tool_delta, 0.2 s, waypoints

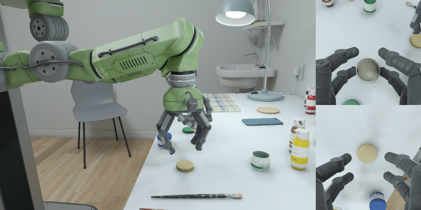R 52 244 522, 0 100 0, -98 0 -18, 51, tips 18 -34 146, 18 34 147, -18 34 146, -18 -34 146. L 120 230 674, 41 72 -57, -81 0 -59, 29, tips 19 23 147, 18 -23 147, -18 -25 147, -18 25 147. Camera 309, -1 26 97, 100 5 0

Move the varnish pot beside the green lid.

R500500500500500500499t500501500i500500500m500499500r500501500 L446516447494500507499t500500500i500500500m500515496r500487496
